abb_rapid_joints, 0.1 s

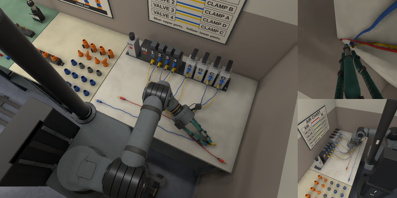R joints -12 -85 90 73 144 -88 99, 427 343 38, 88 -25 -40, -39 11 -92, 27. Torso joints 874. Base. Camera 304 59 979, -22 35 -91, 90 43 -5
MoveAbsJ [-11.5,-85.5,89.5,73.4,144.4,-87.9,99.3], vmax, fine, tool0;
g_MoveTo 27.3;
Set_torso [874.3];
Set_base [0.0,0.0,0.0];

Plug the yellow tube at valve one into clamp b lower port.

MoveAbsJ [-9.4,-85.5,91.9,70.3,142.2,-87.6,98.3], vmax, fine, tool0;
Set_base [-0.1,0.0,0.0];
